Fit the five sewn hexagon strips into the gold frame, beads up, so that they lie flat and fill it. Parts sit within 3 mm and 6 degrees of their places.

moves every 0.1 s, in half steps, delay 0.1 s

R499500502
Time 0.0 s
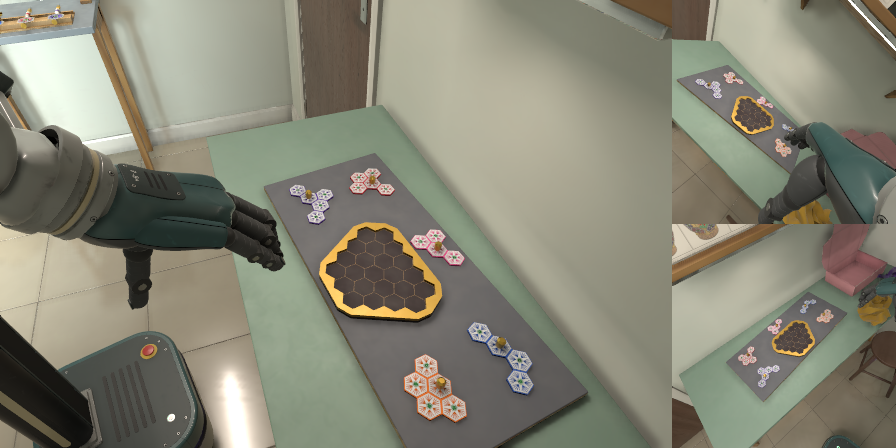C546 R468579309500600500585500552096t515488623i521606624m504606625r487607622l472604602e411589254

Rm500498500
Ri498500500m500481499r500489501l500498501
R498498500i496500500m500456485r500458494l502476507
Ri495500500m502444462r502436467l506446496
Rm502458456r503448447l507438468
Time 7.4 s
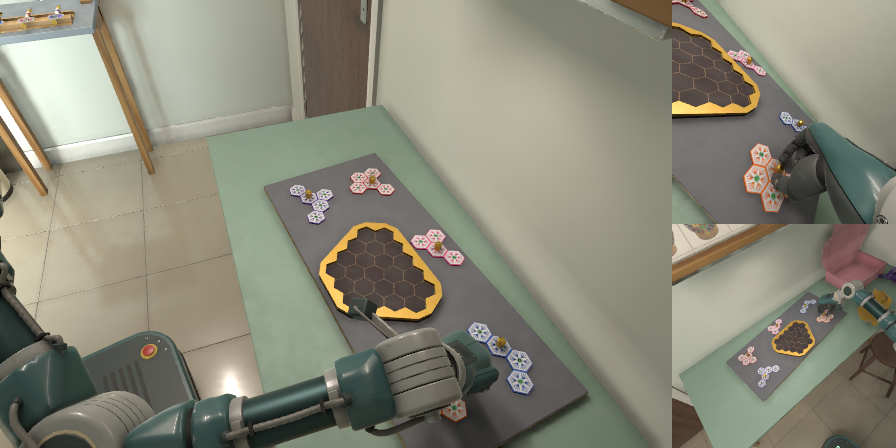C546 R537650315501600501577499564006t515532625i516562625m506544574r490540566l478539560e440612281

Rt500505499i500496500
Rt500502499i500498499
Rt500503499i500498499m500500498r500500498l501500498
Rm500500497
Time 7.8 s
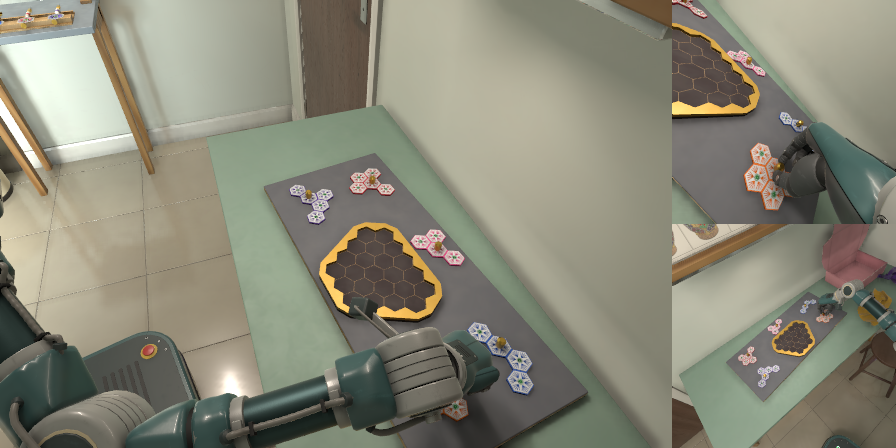C546 R537650315501600501577499564002t515535625i515561626m506544574r490540566l478539560e440612281

Rr500500497l500500498
Rm500500498l500501498
hold
R495490503500502500500
R494474510500510500500
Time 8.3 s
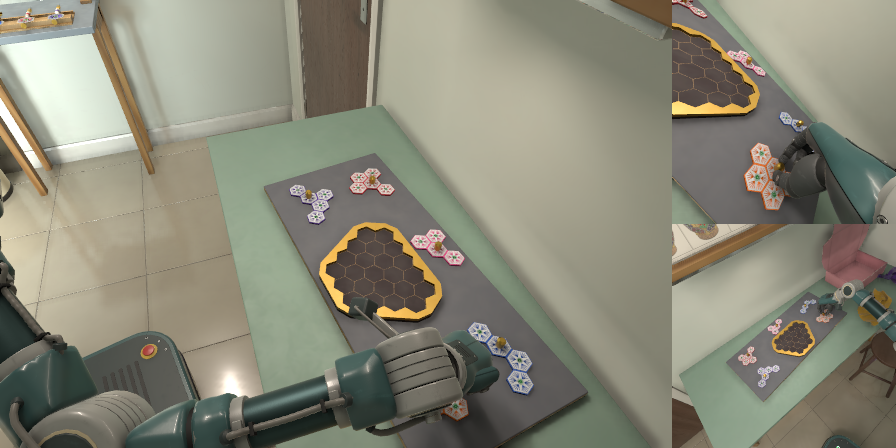C546 R537650315501600501577499564002t515535625i515561625m506544571r490540563l479540557e440612281

R493462520500524500500
R486466536500544500500
R483474549500558500500
R482482554500562500500
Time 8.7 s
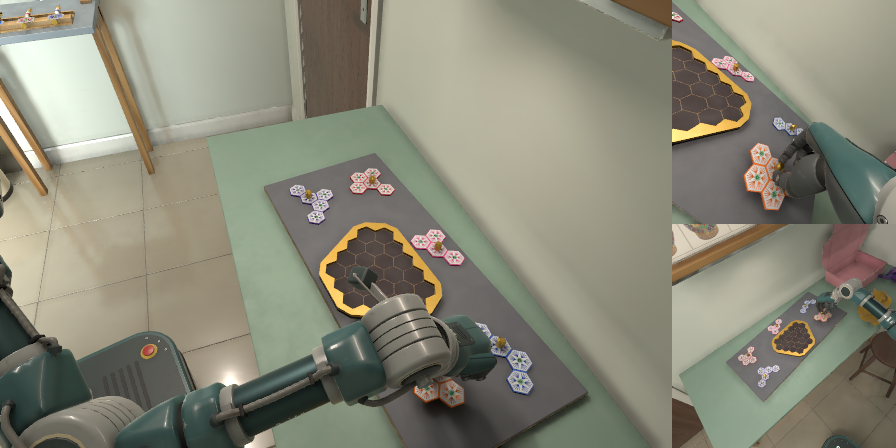C546 R536644319500600501588500548002t515535625i515561625m506544571r490540563l479540557e439611279

R482488556500562500500
R482492556500564500500
R484492555500564500500
R484492553500564500500
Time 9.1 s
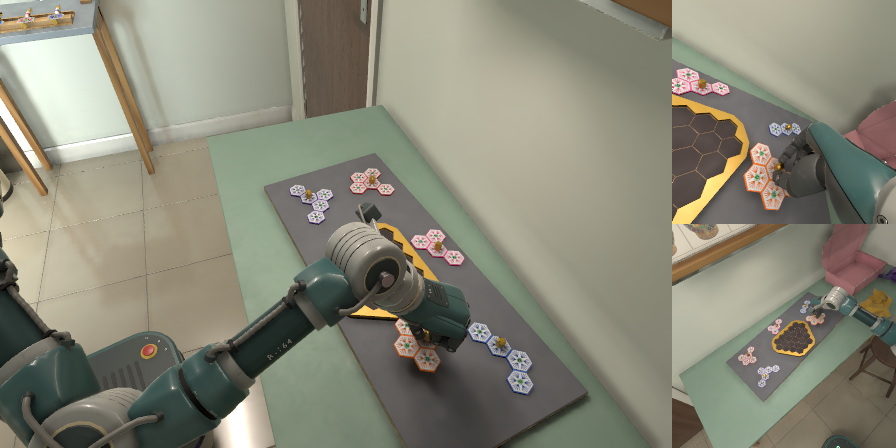C546 R532641331500600500600500502002t515535625i515561625m506544571r490540563l479540557e441614284

R484494553500564500500
R484496553500564500500
R484498553500564500500
R484500553499564502500
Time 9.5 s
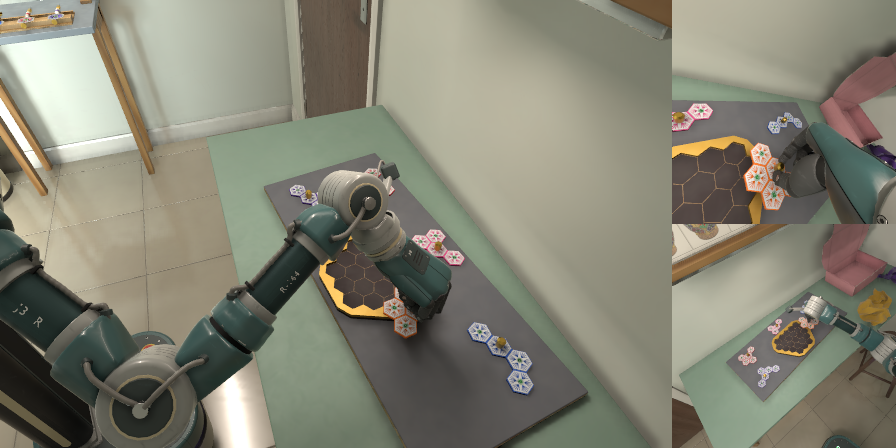C546 R529640342501600501590500456002t515535625i515561625m506544571r490540563l479540557e448621300

R483500549499556502500
R486500536500540500500e519496561
R491502525500528500500e522472522
R493500524500524502500e535436492
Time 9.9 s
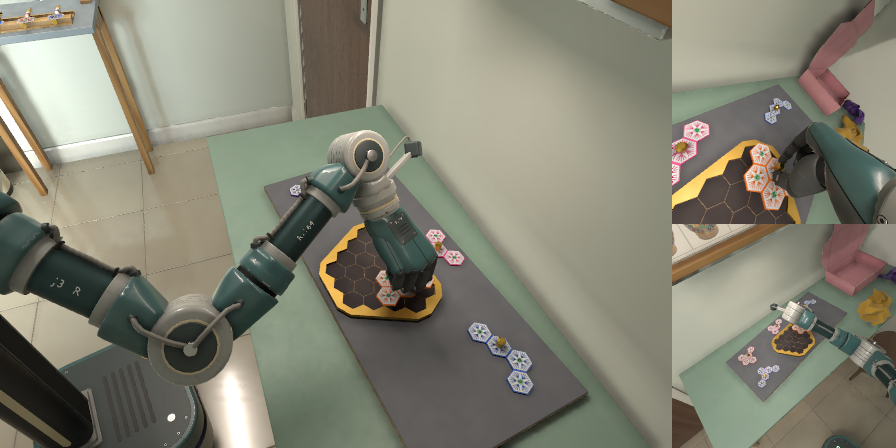C546 R527640353501600500565500424002t515535625i515561625m506544571r490540563l479540557e453622317

R492502518500524502500e539416482
R489502515500526502500e533422492
R488504526500534502500e530424515
R488506536500542502500e532420540
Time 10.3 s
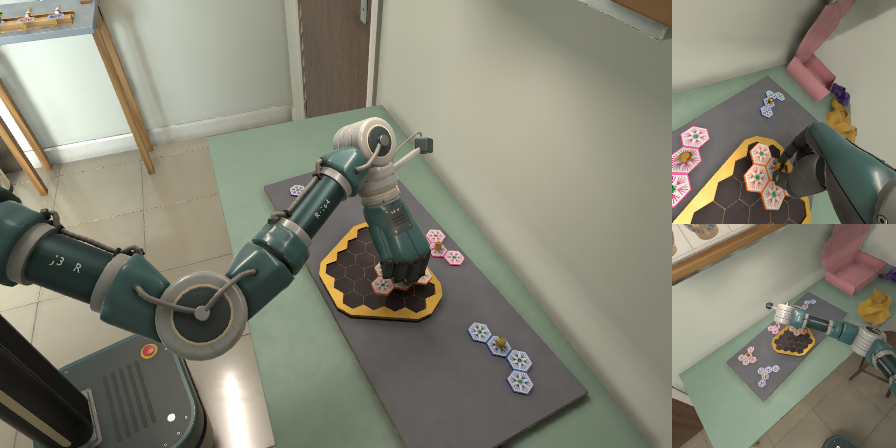C546 R525641357500600500549500413002t515535625i515561625m506544571r490540563l479540557e460607315

R490506535500544500500e524434550
R490512527500538500500e514464548
R490516519500526500500e507488539
R494510510500512500500
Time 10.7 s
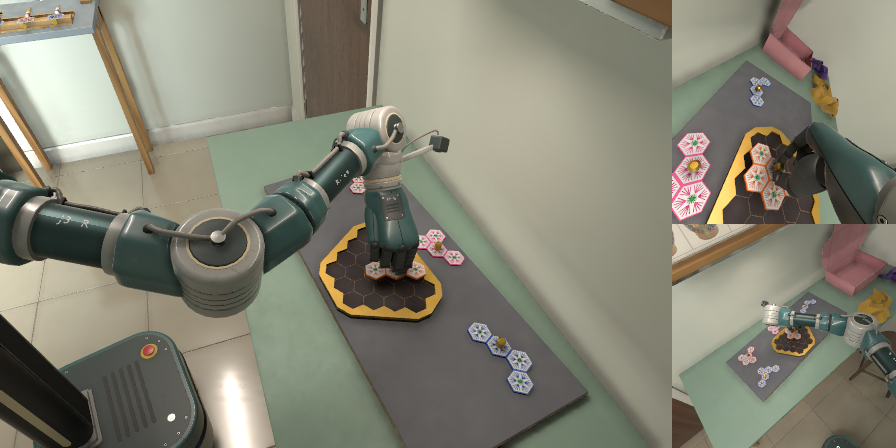C546 R524643364500600500521500402002t515535625i515561625m506544571r490540563l479540557e465594325

hold
R496498499502500500500
hold
R498500500
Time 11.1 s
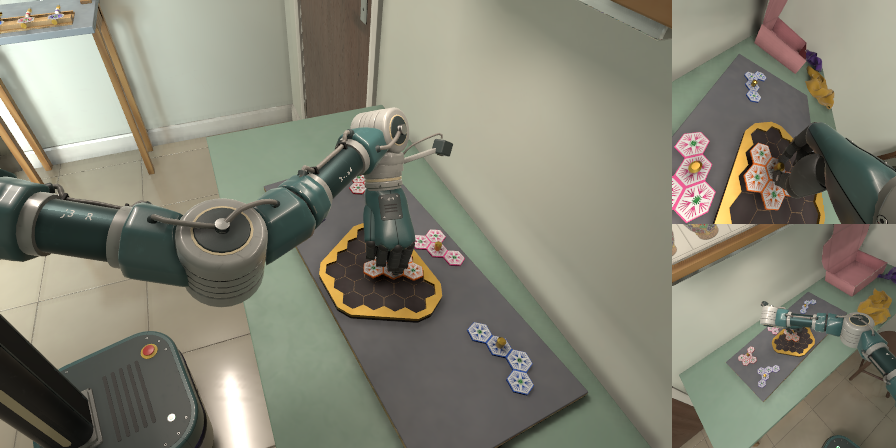C546 R523645365500600500515500401002t515535625i515561625m506544571r490540563l479540557e466594327

hold
R499506502501502498500
R499508502
R499508502
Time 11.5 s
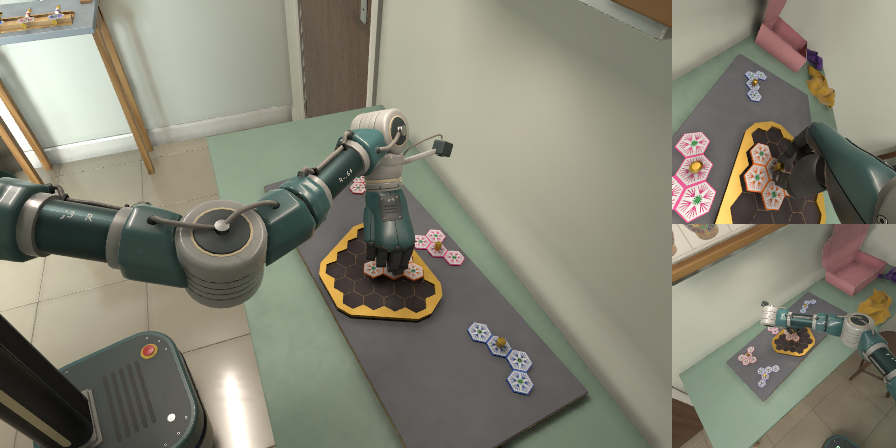C546 R523646365501600501515501401002t515535625i515561625m506544571r490540563l479540557e466594327

R498506500
R498506500
R498506500
R499506502
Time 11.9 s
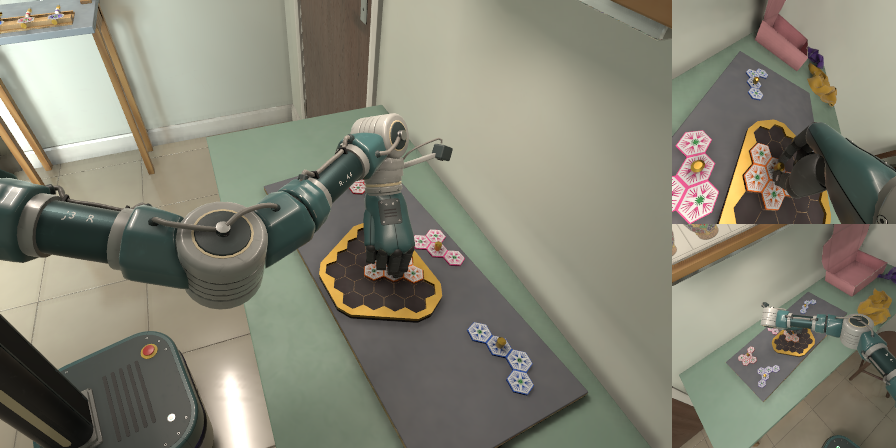C546 R524647366501600501515501401002t515535625i515561625m506544571r490540563l479540557e465595327

R499504502
hold
hold
R498502500t500501500
Rt500501500i500499500
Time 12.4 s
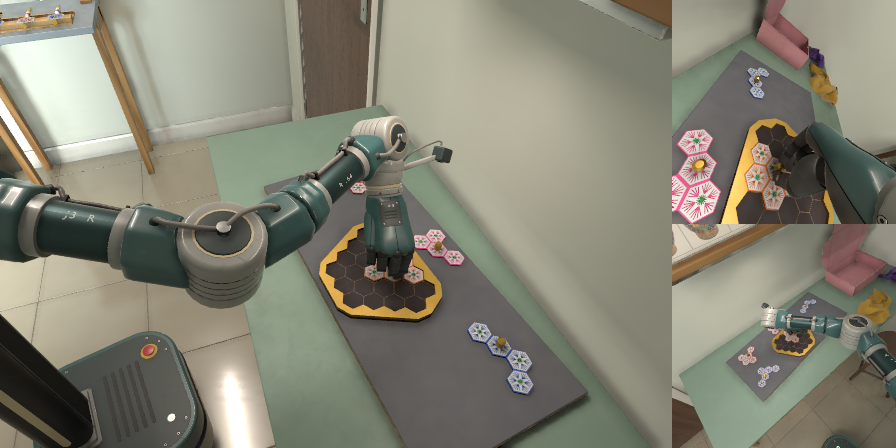C546 R524648366501600501515501401002t515535625i515561625m506544571r490540563l479540557e465596328

Rt500499500i500501500
Rt500498500i500502500
Rt500497500i500503500
Rt500497500i499503500
Rt500496500i499504500
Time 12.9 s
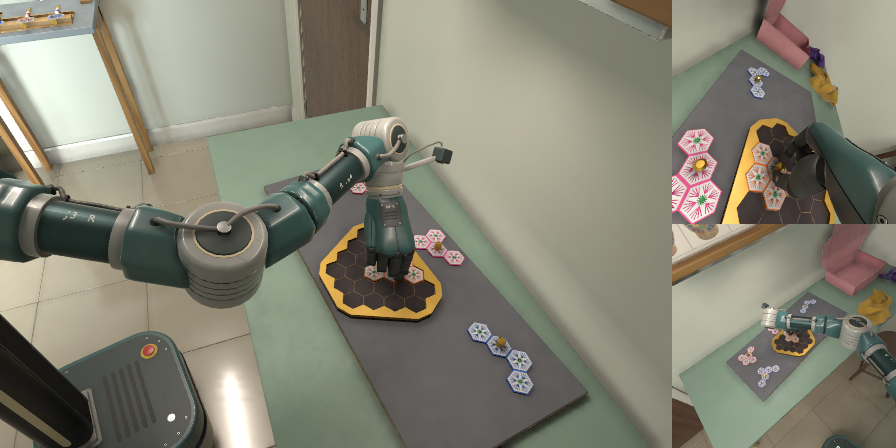C546 R524649366501600501515501401005t515533625i516562625m506544571r490540563l479540557e465596328

Ri499504500
R498492499t500497500i500504500
R498474500t500495500i500504500m500500502r500500502l500500501
R492458508500496500500i500502500l500500502e504480499
